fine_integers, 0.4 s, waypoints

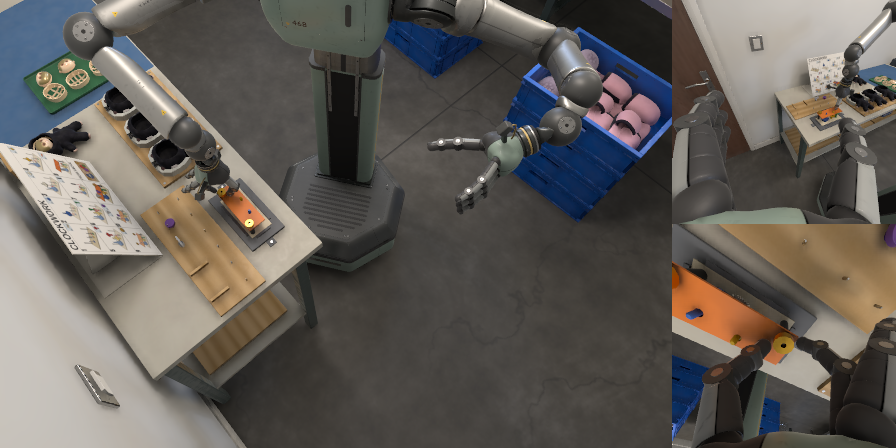R 404 -245 884, 0 0 -100, 5 -100 0, 29, tips 0 -24 145, 23 100 131, 0 22 146, -23 103 129. L 438 344 1271, 52 -82 -25, -86 -51 -10, 126, tips 0 76 145, 23 -74 147, 0 -74 147, -23 -74 147. Base. Camera 1008 266 2175, -41 -12 -91, -24 97 -1
40438,-24506,88397,-31391,-728,65,2868,0,-2424,14458,2303,10016,13139,0,2214,14638,-2303,10271,12889,43777,34430,127077,18113,-11266,14862,12610,0,7575,14485,2303,-7408,14653,0,-7408,14653,-2303,-7408,14653,0,0,0

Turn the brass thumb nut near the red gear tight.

40376,-24475,88397,-28305,-13588,-29,2752,0,-2324,14458,2303,10216,12939,0,2114,14638,-2303,10306,12839,43774,34439,127046,18118,-11271,14863,12610,0,7576,14485,2303,-7410,14652,0,-7410,14652,-2303,-7410,14652,4,4,1
